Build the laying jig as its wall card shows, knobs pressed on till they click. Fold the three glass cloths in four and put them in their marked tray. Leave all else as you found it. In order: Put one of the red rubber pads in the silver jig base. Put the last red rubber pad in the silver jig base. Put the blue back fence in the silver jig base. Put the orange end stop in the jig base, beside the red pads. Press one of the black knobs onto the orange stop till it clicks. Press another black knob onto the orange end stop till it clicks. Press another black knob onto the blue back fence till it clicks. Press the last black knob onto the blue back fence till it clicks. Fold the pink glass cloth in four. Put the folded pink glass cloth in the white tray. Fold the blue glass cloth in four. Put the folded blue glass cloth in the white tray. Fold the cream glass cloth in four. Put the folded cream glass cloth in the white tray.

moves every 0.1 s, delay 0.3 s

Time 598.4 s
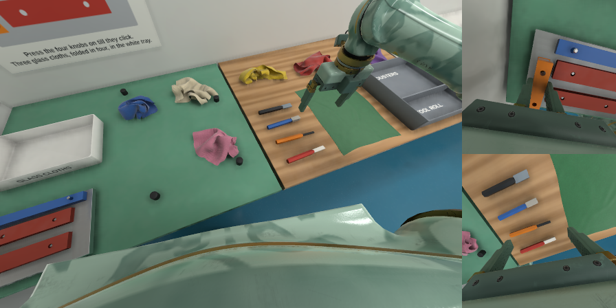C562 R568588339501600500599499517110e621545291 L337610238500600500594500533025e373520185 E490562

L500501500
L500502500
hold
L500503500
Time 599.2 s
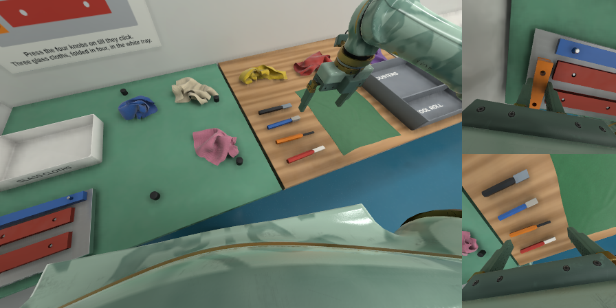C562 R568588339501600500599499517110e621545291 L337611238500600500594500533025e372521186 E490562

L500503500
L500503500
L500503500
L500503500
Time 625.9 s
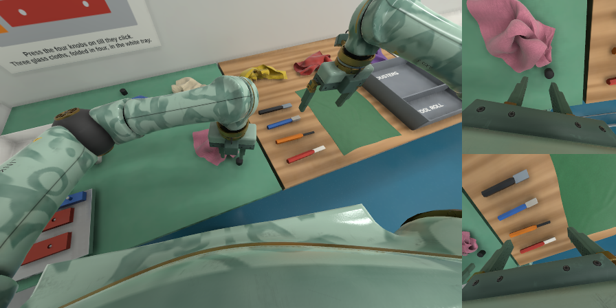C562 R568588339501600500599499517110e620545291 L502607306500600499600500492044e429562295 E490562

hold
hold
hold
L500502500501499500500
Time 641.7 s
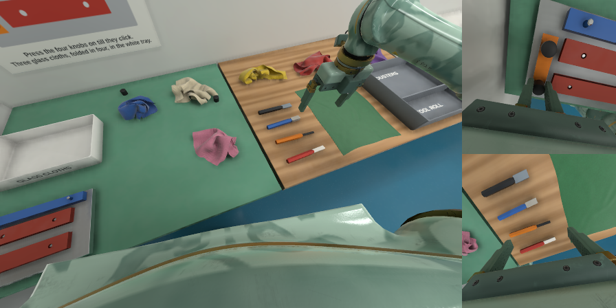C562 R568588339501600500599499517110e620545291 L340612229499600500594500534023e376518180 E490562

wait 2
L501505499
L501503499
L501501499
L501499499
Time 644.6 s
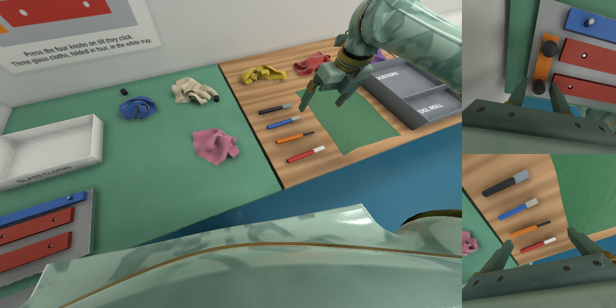C562 R568588339501600500599499517110e621545291 L340613229500600500594500534044e377518180 E490562

L502486499
L503479499
L503476500
L502480500
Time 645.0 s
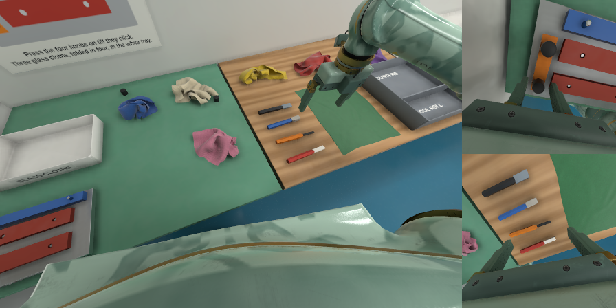C562 R568588339501600500599499517110e621545291 L341610229500600500594500534044e377517180 E490562

L501485500
hold
L500498500
hold
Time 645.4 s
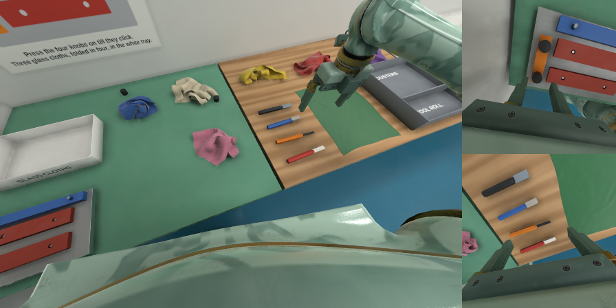C562 R568588339501600500599499517110e620545291 L342602229500600500594500534044e380513177 E490562

hold
hold
B504498500
B510495500
B517492500
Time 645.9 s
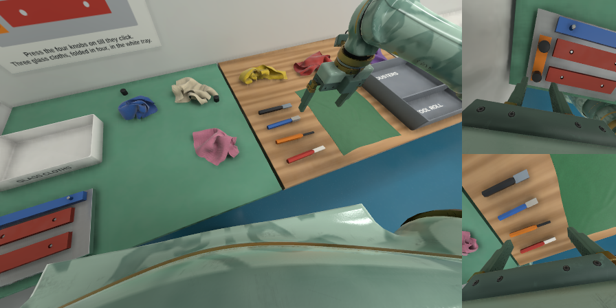C562 R568588339501600500599499517110e621545291 L342601229500600500594500534044e380512177 E490562

B522490499
B526488499
B528487500
B528487500
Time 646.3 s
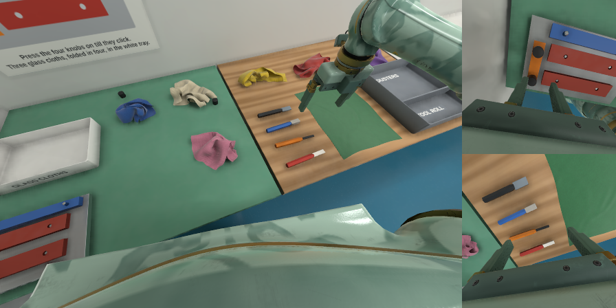C562 R568588339501600500599499517110e621545291 L342601229500600500594500534044e380512178 E490562

B526488500
B523490499
B518492500
B512494500
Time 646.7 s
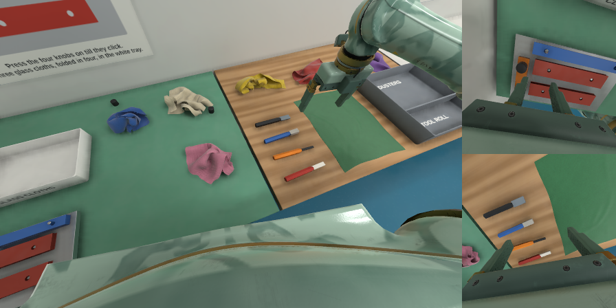C562 R568588339501600500599499517110e620545289 L342601229500600500594500534044e380512176 E490562

hold
hold
hold
hold
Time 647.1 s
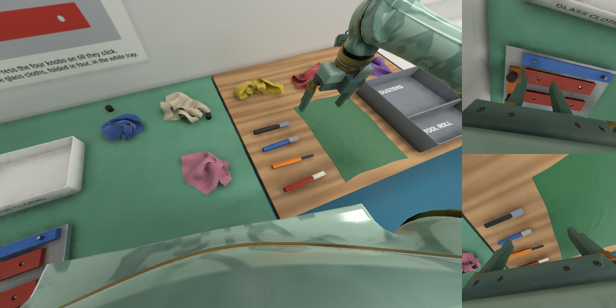C562 R568588339501600500599499517110e620545290 L342601229500600500594500534044e380512177 E490562

hold
hold
hold
L506499506500500500494
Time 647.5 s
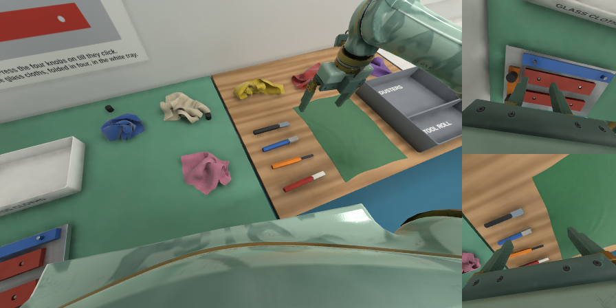C562 R568588339501600500599499517110e621545291 L342601229500600500594500534044e380512177 E490562

L513498515
L522497524500499500500
L528497530
L530496533500499500500e491500513
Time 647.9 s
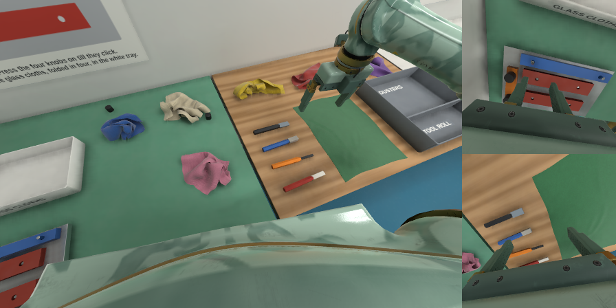C562 R568588339501600500599499517110e621545291 L343601231500600500594500534044e380512178 E490562

L530496533e490503515
L530496533500499499500e488504517
L530496533500499499500e487506519
L530496533
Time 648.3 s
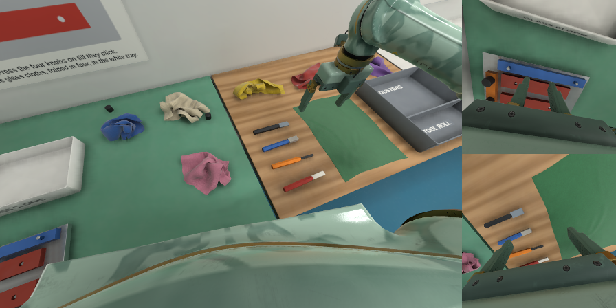C562 R568588339501600500599499517110e620545291 L354599244499600500594501535038e377511182 E490562

L531497533500499500500
L531498532
L532498531500498500500
L533498530
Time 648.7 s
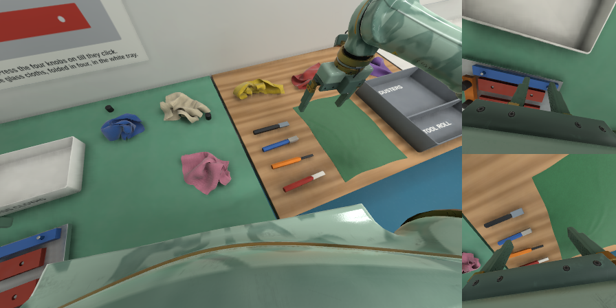C562 R568588339501600500599499517110e620545291 L367598258500600500593500537038e372513190 E490562

L534499531501497499500
L534500530501497499500
L534500529500497500500
L534499529500497500500
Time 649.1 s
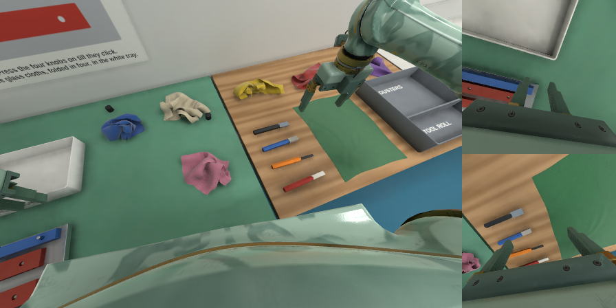C562 R568588339501600500599499517110e620545291 L381597271499600500592501539038e366520202 E490562

L534500529500497500500
L534500530e503540547
L535500529500498500500
L535499529501497500500
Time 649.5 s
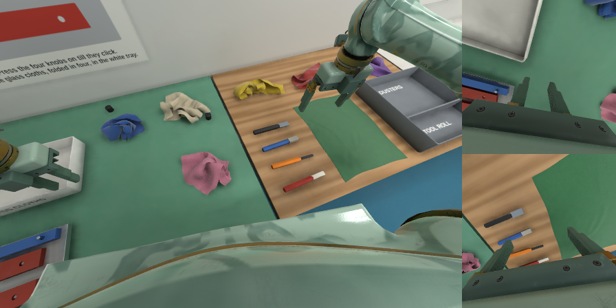C562 R568588339501600500599499517110e620545291 L395597284500600500590500543038e362536217 E490562

L534500529501497500500
L534500529500497500500
L534500529500497500500
L535500529500497500500
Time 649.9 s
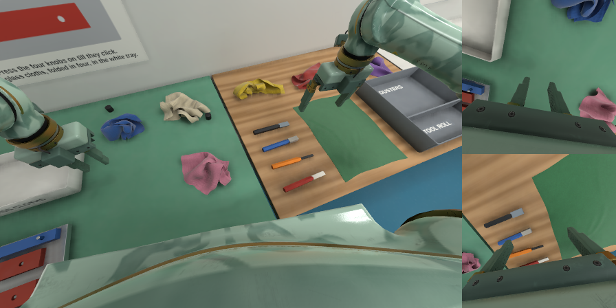C562 R568588339501600500599499517110e620545291 L410597296500600500588500547038e365550237 E490562

L535500529501497500500
L534499528501497499500
L535499529501498499500e528506537
L535500529500498500500e530506535
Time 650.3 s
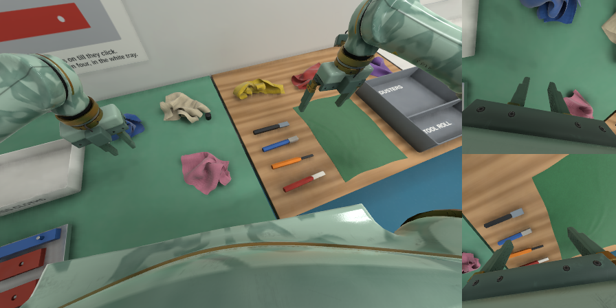C562 R568588339501600500599499517110e620545291 L424597308499600499586501550038e373556257 E490562

L535500529500497500500
L534500528501497499500
L534500529501497499500
L534500529501497500500e535502526
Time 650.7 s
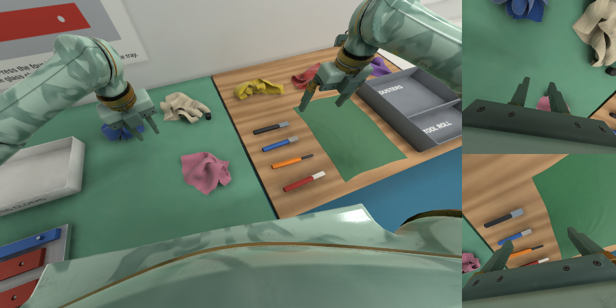C562 R568588339501600500599499517110e620545291 L439598321499600499585501553038e384557273 E490562

L534500529501497500500e537502524
L534501529501497499500e538502521
L533502529501497499500e539501518
L530508528501497499500
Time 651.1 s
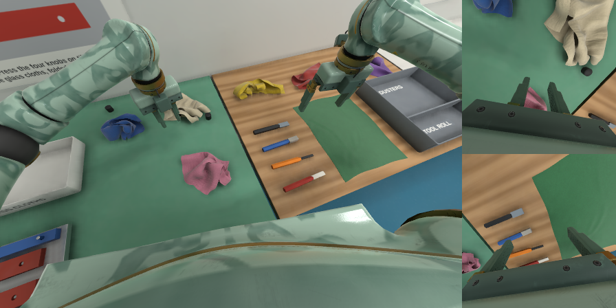C562 R568588339501600500599499517110e620545291 L454597333499600499582501557038e399557285 E490562

L527515528501497499500
L523522528501497499500
L520527527501497499500
L515525521501497500500
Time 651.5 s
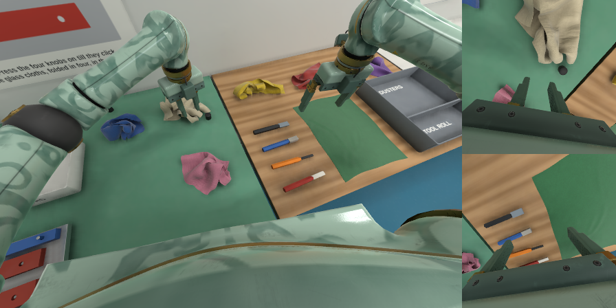C562 R568588339501600500599499517110e620545291 L467600345499600499579501561038e416557294 E490562

L510519515
L504510508
hold
hold
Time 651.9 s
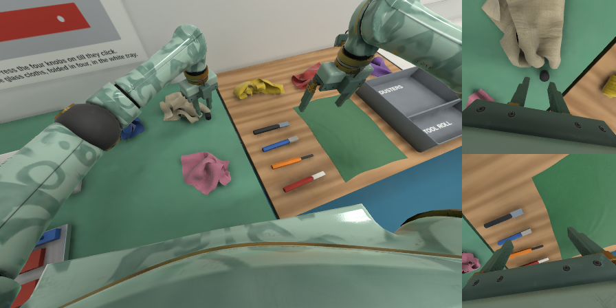C562 R568588339501600500599499517110e620545291 L475609355499600499577502564038e432559296 E490562

hold
hold
L500502500
L500505501
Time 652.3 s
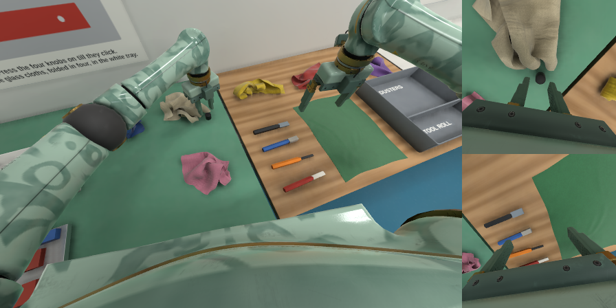C562 R568588339501600500599499517110e621545291 L476611356500600499577501564038e435560297 E490562

L500508501
L499509501
L499510501
L500511501
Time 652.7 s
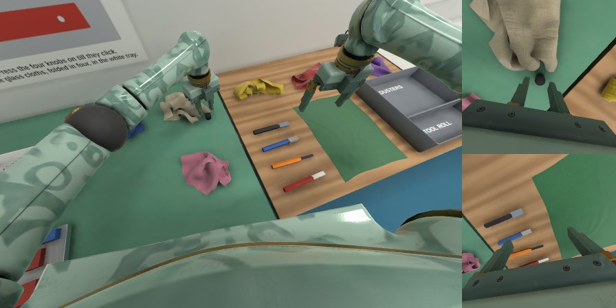C562 R568588339501600500599499517110e620545291 L476613357500600500577501564038e436560297 E490562

L500511500
L500510500501499500500
L499508500
L500506500
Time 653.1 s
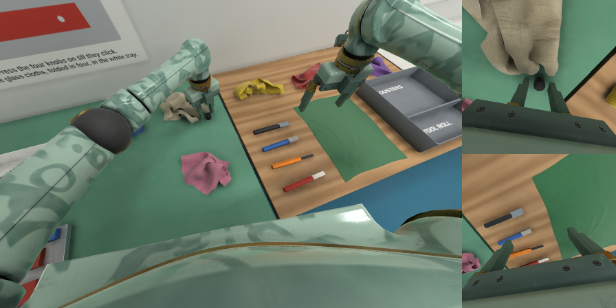C562 R568588339501600500599499517110e620545291 L475617357500600499577501564038e437562296 E490562

hold
hold
hold
L499499499500500499462
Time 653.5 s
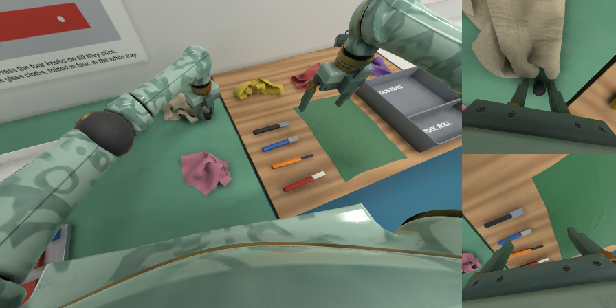C562 R568588339501600500599499517110e620545291 L475621357499600500576500565038e438563295 E490562

hold
L500500500500500500500
hold
hold
hold
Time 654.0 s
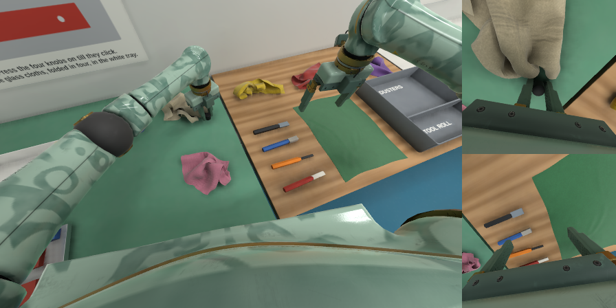C562 R568588339501600500599499517110e620545291 L475621357500600500576500565023e437564295 E490562

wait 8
L501490497
L502480495
L501469493
L500463490
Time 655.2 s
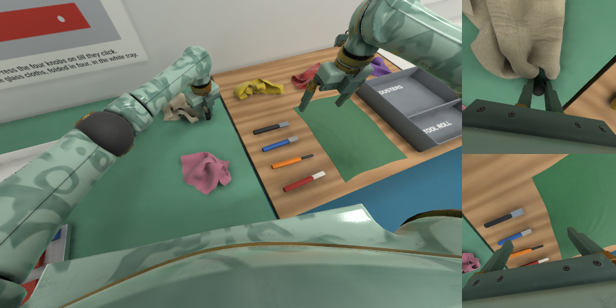C562 R568588339501600500599499517110e620545291 L475621357500600500576500565023e438563295 E490562

L495466485499501500500
L488474480499502500500
L479485475499502500500
L472493471499503500500
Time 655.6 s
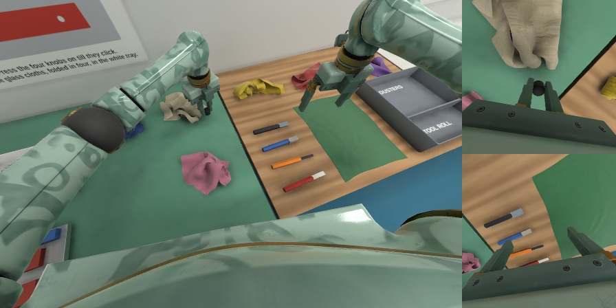C562 R568588339501600500599499517110e620545291 L476609355500600501576499565023e433561296 E490562

L468497468499503500500
L467499466499503501500
L466499466498503501500e460503479
L466500466498504500500
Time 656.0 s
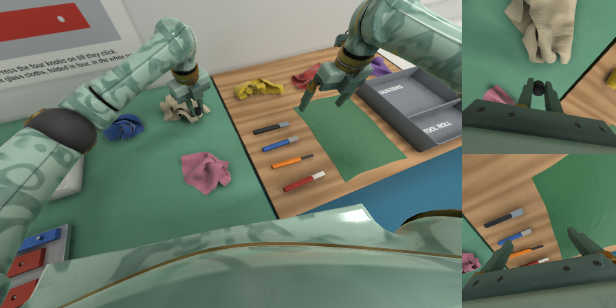C562 R568588339501600500599499517110e620545291 L468602345500600501578499562023e418560293 E490562

L466500467499504500500
L467500467499503500500
L467499467499503501500
L467499467499503501500e468499470
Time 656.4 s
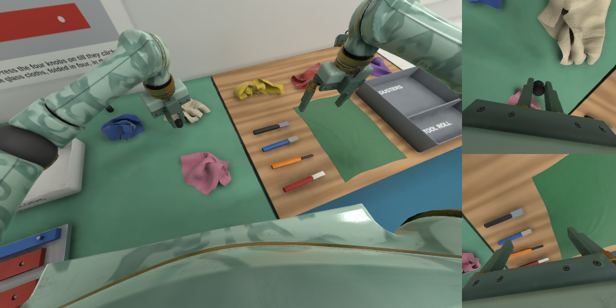C562 R568588339501600500599499517110e620545291 L456601333500600501581499559023e401562285 E490562

L466499466499503500500e469500466
L466500466499503500500e470498464
L466499467499504500500e472495462
L467499467499503500500
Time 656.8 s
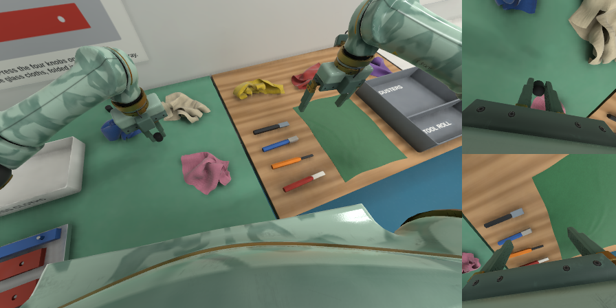C562 R568588339501600500599499517110e620545291 L441601318500600501584499554023e386561273 E490562

L467499467499503500500
L467500467499503500500
L467500467499503501500
L467499467499503501500
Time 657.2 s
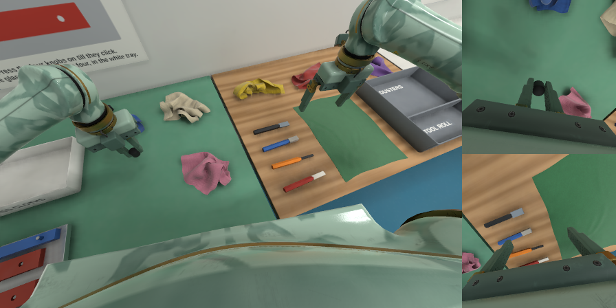C562 R568588339501600500599499517110e621545291 L427601304500600501586499550023e374559256 E490562

L467499467500503500500
L467499467500503500500
L467499467500504500500
L467499468499504500500
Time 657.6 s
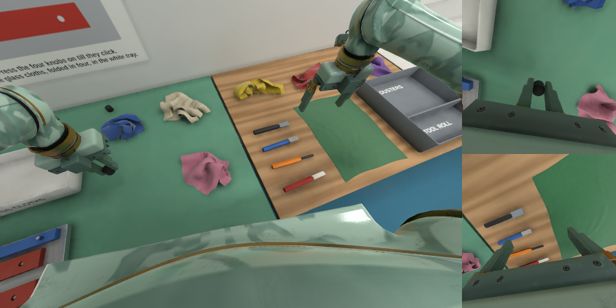C562 R568588339501600500599499517110e621545291 L413600291500600500589500546023e365552237 E490562

L467499468499503500500
L468499467500503500500
L469501467500503500500
L470504467500503500500
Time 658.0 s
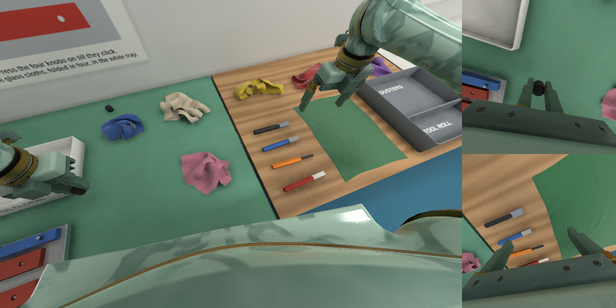C562 R568588339501600500599499517110e621545291 L399600277500600500591500542023e362535216 E490562

L473510468500503500500
L476515469500503500500
L481514474
L486511480500501500500
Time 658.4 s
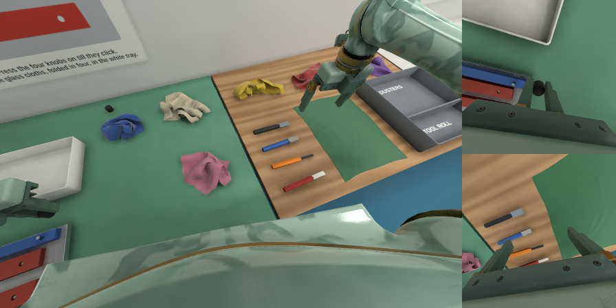C562 R568588339501600500599499517110e621545291 L386601264500600500593500538023e367515201 E490562

L493506489
hold
hold
hold
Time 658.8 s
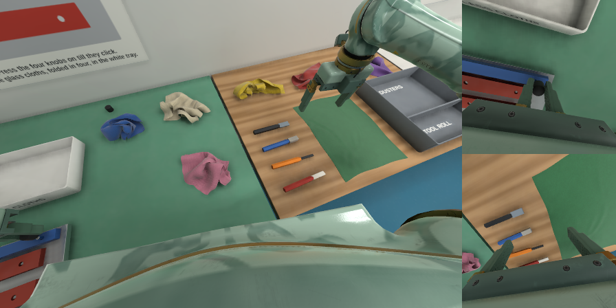C562 R568588339501600500599499517110e621545291 L378607253500600500594500535022e372509194 E490562

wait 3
L500500500
hold
hold
L501501500
L501502500
L501503499
L500503499
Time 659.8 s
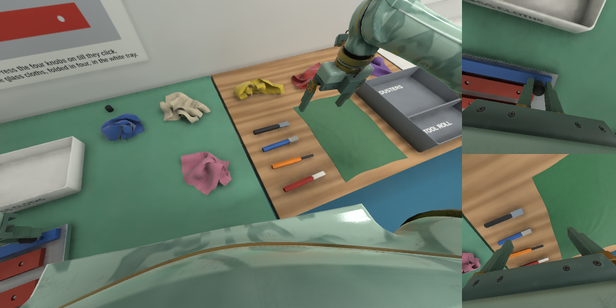C562 R568588339501600500599499517110e621545291 L377607252500600500594500535023e372509193 E490562

hold
hold
L500500500
hold
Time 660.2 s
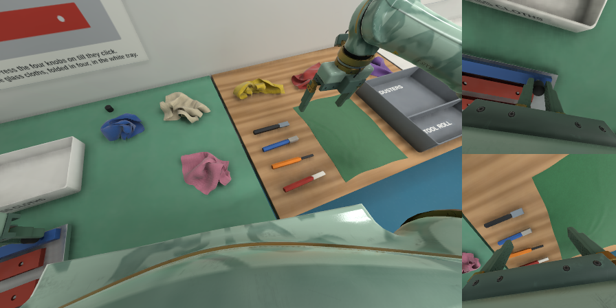C562 R568588339501600500599499517110e621545291 L377609252500600500594500535023e371510194 E490562

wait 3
L500500499
L500501499
L500501499
L500501499
L500501500
L500501500
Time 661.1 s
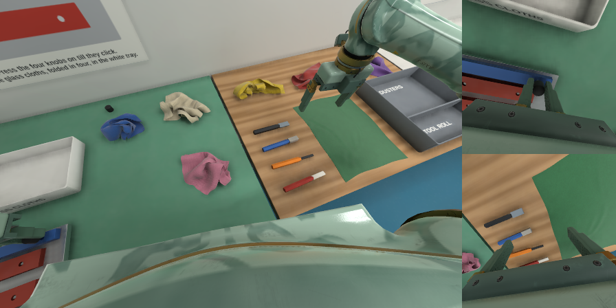C562 R568588339501600500599499517110e621545291 L377609252500600500594500535022e371510194 E490562

L500501500
L500502499
hold
L500501499
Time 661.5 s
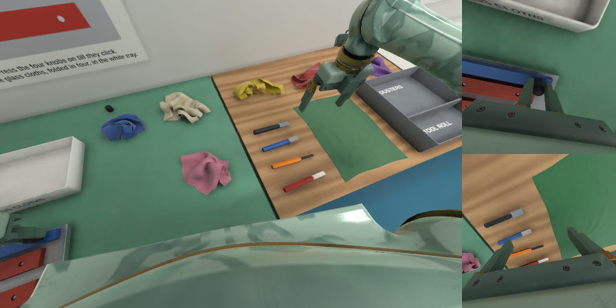C562 R568588339501600500599499517110e621545291 L377610252500600500594500535022e371510194 E490562

L501502499
L501503499
hold
L500501499
L500501499
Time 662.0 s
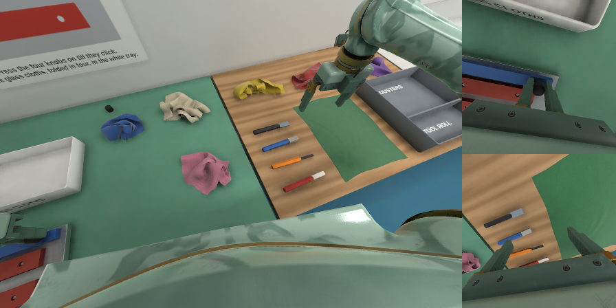C562 R568588339501600500599499517110e620545291 L377610252500600500594500535022e371511194 E490562

hold
L501501499
hold
hold
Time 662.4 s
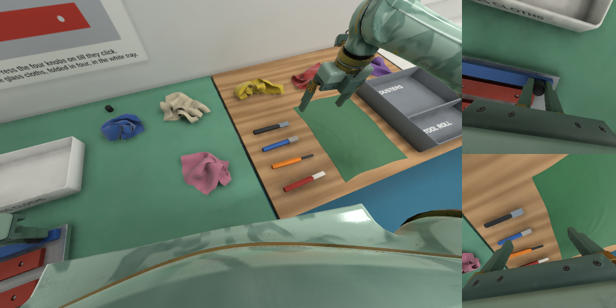C562 R568588339501600500599499517110e620545291 L377611252500600500594500535022e371511195 E490562

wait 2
L500500500
L500501500
hold
L500501500
L500501500
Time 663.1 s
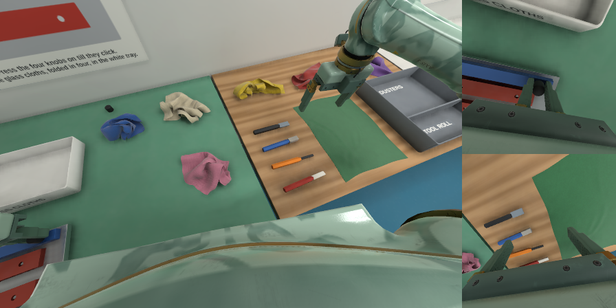C562 R568588339501600500599499517110e621545291 L377612252500600500594500535022e370511195 E490562

L500501500
L500501500
hold
L500502500
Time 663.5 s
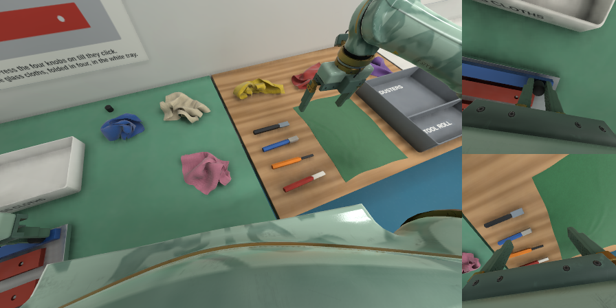C562 R568588339501600500599499517110e621545291 L377612252500600500594500535022e370512195 E490562

hold
hold
L500503500
L500504500
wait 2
L500505500
L500506500
hold
L500506500
hold
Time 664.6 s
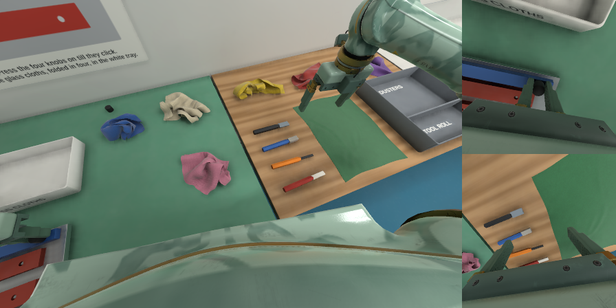C562 R568588339501600500599499517110e620545291 L377613252500600500594500535023e370512196 E490562

L500507500
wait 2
L500506500
L500504500
L500503500
L500501500
L500500500
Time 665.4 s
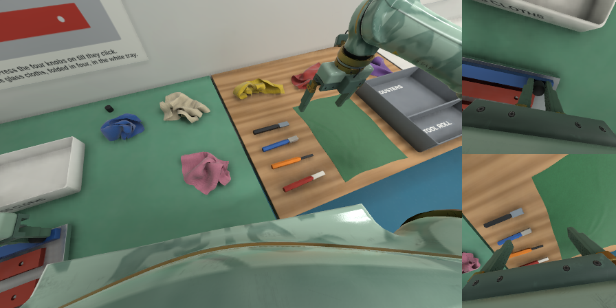C562 R568588339501600500599499517110e620545291 L377613252500600500594500535022e370512196 E490562

L500499500
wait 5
L500499500500500501520
hold
hold
hold
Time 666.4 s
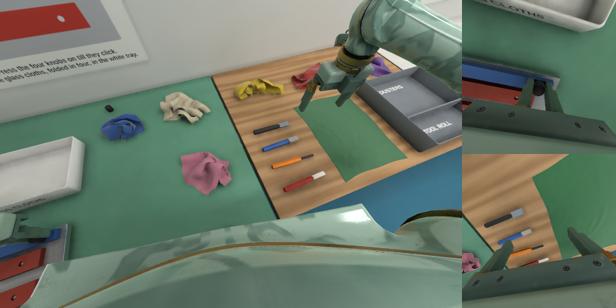C562 R568588339501600500599499517110e621545291 L377613252501600500594499535022e370512196 E490562

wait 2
L500497499e501502497
L500493500
L500488501
L500483502
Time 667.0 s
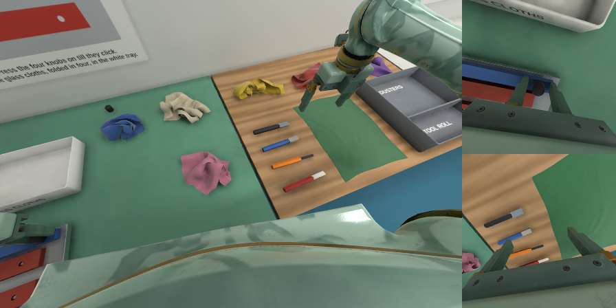C562 R568588339501600500599499517110e621545291 L377612252500600500594500535042e370512196 E490562

L500483501
L500486501
L500491501
hold
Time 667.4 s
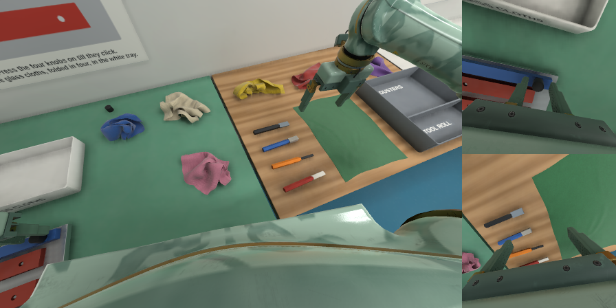C562 R568588339501600500599499517110e621545291 L377608252500600500594500535042e371510194 E490562

L500499500
hold
hold
L502496508
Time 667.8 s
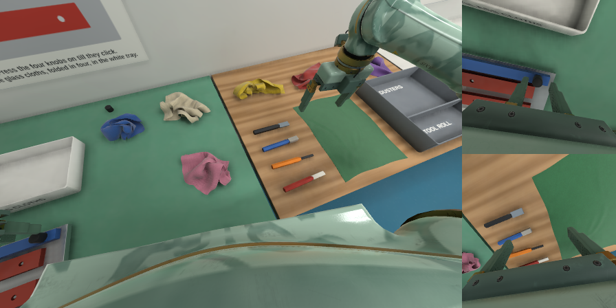C562 R568588339501600500599499517110e621545291 L377604253500600500594500535042e373508193 E490562

L505492518501500500500
L508487530502500501500
L509484538503500501500e487519519
L508485542503499501500
L506488543503499501500
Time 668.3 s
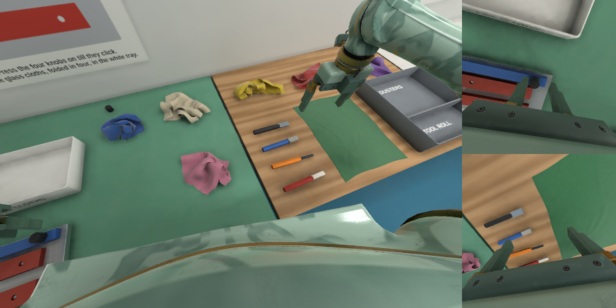C562 R568588339501600500599499517110e621545291 L378602256500600501594500535042e371509194 E490562

L504492544503499502500
L502495546505499502500
L499499547506499502500
L497501547505499502500
